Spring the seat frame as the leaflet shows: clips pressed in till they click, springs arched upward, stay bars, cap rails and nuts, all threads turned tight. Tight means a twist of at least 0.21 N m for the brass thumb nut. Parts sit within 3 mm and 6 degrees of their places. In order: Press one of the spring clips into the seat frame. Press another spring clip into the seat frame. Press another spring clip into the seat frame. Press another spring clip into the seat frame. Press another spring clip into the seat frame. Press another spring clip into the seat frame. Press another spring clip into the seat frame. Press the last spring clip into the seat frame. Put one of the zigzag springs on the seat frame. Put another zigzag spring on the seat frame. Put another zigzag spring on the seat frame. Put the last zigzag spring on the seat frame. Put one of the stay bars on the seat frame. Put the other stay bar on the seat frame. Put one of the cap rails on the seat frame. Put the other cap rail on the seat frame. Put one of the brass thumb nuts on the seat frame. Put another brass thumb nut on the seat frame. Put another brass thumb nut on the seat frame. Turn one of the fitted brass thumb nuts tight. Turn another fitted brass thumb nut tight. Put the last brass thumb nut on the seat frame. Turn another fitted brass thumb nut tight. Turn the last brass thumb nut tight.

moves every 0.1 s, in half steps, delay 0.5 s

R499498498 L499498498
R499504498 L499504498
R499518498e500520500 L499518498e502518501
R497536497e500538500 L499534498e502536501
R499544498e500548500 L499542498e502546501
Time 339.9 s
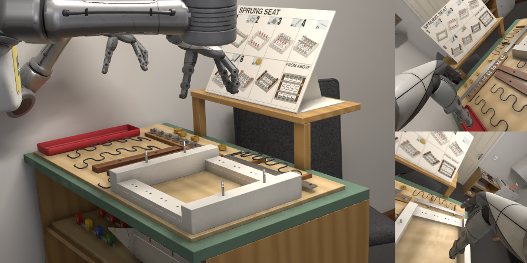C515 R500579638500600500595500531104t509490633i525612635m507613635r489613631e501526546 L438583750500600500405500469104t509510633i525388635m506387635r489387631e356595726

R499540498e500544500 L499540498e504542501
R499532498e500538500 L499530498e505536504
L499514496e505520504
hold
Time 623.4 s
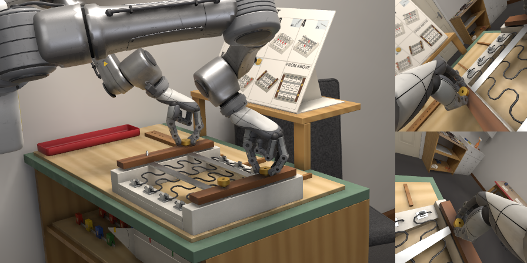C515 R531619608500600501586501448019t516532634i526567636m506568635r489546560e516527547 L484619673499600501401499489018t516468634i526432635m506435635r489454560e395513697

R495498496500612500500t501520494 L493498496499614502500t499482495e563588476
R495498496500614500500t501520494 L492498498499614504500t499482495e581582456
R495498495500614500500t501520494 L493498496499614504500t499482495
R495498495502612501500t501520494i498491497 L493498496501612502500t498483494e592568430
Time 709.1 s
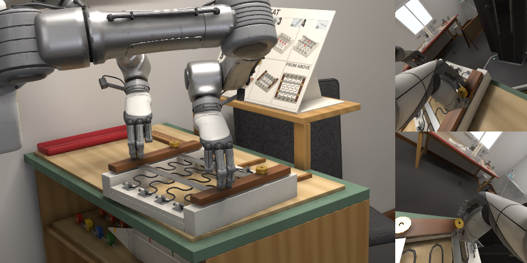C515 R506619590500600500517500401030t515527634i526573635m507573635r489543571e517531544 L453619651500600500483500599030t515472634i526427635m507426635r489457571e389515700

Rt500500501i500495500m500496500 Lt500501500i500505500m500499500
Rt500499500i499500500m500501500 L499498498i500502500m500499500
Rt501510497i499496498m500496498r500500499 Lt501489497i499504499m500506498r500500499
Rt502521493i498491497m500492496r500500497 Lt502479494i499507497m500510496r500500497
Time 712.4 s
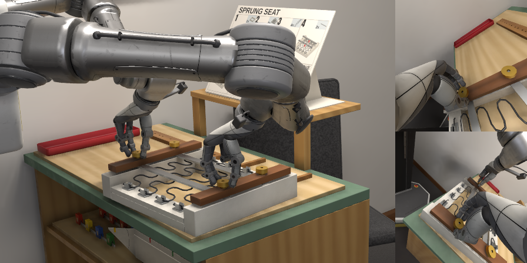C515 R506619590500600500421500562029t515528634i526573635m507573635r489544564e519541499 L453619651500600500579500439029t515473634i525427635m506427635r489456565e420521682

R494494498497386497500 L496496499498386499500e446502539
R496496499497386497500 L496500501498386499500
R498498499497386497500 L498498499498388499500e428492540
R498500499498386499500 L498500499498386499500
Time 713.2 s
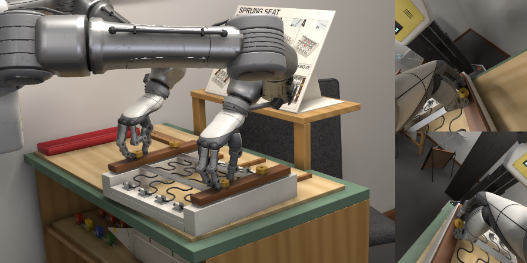C515 R506619590500600501440501420030t515528634i526574636m507574636r489544571e519538536 L453619651500600501560500580030t515473634i525426635m507426635r489457571e401522695

hold
Rt500502500i500497500m500498500 L501500498498500499500t500498500i500501500m500501500
Rt501506500i500494500m500494500 Lt501495500i500505500m500504500
Ri500494500 L497498497
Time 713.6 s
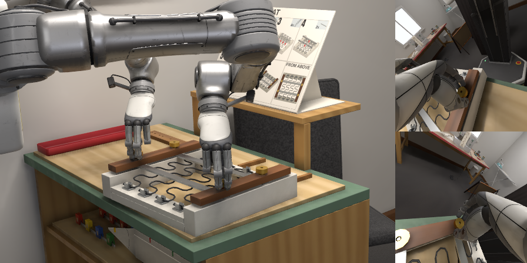C515 R506619590500600501512501401030t515528634i526574636m507574636r489544571e517531543 L453620651500600500487500599030t515473634i525426635m507426635r489457571e388516700

Rt500502500i500494500m500494500 Lt501495500i500505500m500505500
Rt500502499i500498499m500499499 Lt500501500i500505500m499500500
Rt501512497i499494498m500495498r500500499 Lt500499500i500501500m500501500
Rt503524492i498490496m499490495r500500497 Lt501488497i499504498m500505498r500500499
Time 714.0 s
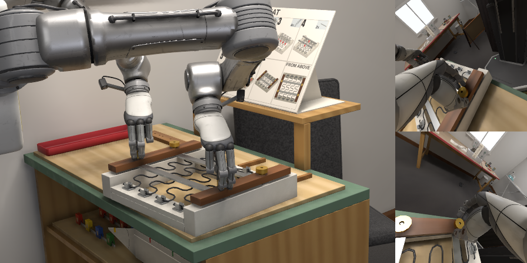C515 R506620590500600500517500401028t515529634i526572636m507573636r489544571e517531544 L454620651500600500482500598029t515472634i525427635m507427635r489457571e387516700

Rt503531488i497486495m499487494 Lt502479494i499508497m500509497r500500497
R499498498500508500500t503529489r500500497 L498498499500508500500t502482494i499507497m500507497
R499496498501546498500t503528489r500500497 L499498498502546499500t502481494i499509498m499508497r500500497e529524494
R497496497500586500500t503528490m500487495r500500497 L497498497502586499500t501482494i498509497m499509496r500500497e559540483
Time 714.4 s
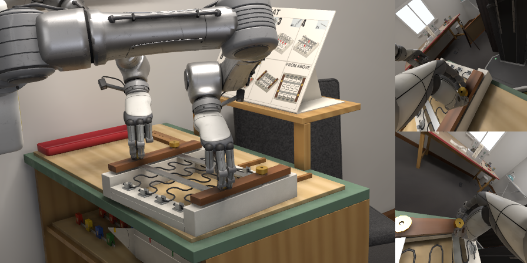C515 R506619590500600500517500401022t515530635i526568636m507569636r489544571e517531543 L453619651500600500483500598023t515470635i526432636m507430635r489457571e387516700

R499498498502608501500t503528489r500501497 L499498498502608501500t501481494i498509497m500510496r500500497e581540471
R499498498502612501500t503528489r500501497e509532455 L499498496501612502500t502478493i498510497m500511496r500500497
R497498497502612501500t502527489m499486494r500501497 L499498496502612501500t502475491i498511496m500512495r500499497
R496498499502612501500t502527490r500501497 L497498497502614501500t502474490i498512496r500499497e579516454
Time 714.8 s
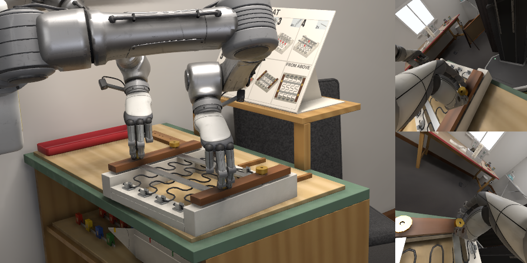C515 R506620590500600500512500401019t516533634i526567635m506568635r489544568e517533543 L453620651500600500488500599019t516466634i526432635m507430635r489457569e389518700

R496498499502612501500t502527490 L497498497502614501500t502473490r500499497
R496496499502612501500t502528489r500501498 L497498497502614501500t502473490e565500454
R496496501502614501500t502528490r500501499 L497498497502614501500t502473490r500499498
R498498501502612501500t502528490 L497498497502614501500t502473490e543494464
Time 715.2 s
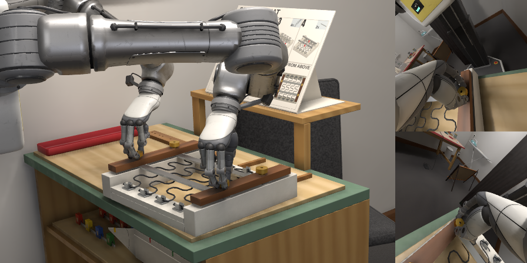C515 R506620590501600500439500421019t516533634i526567635m507569635r489545564e519539534 L454620651501600500560500580018t516467634i525433635m506432635r489456565e404524694

R498498501502612501500t502524491i498488496m500488495e494492405 L496498499502614501500t502473490r500498499
R498496501502604499500t501519494i499491497m500491496 L494498498502606501500t501480493i498509497m500508497
R498496501502566499500t500507498i500497499m500497499 L494498498502568501500t500493498i499503499m500503499r500500501
R497496503502526501500t500499500i500501500m499500500 Lt500501500i500499500m500499500r500501501
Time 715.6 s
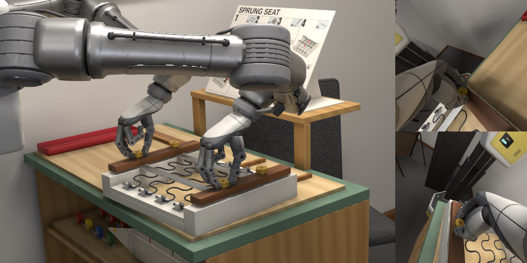C515 R506620590500600499400500491018t516533634i526567635m507568635r489546561e521543515 L454620651501600499599499510018t516467634i526433635m506432634r489455562e416523686

Rm499500500 L494498500500506500500
Ri499501500m500501500 Li500499500m500499500
R498498499t500501500i499501500 Lt500500499i500499500m500499500
Rt500499500i499503500m500503500 Lt500502500i500497500m500497500
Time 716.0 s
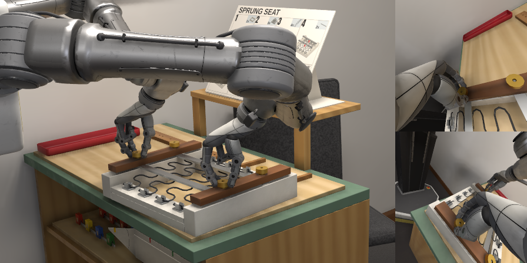C515 R506620590500600499422501562019t516533634i526567635m507569635r489546560e519540497 L454620651500600500579500439018t516467634i526433635m506432634r489453560e420522682

Rt500497499i500505500m500504500 Lt500502500i500496500
Rt500496499 Lt500502500i500497500
Rt500497500i500502500r500499502 Li500499500
R498498499500492500500t500499500r500499505 L498498499501492498500m500499500r500502504
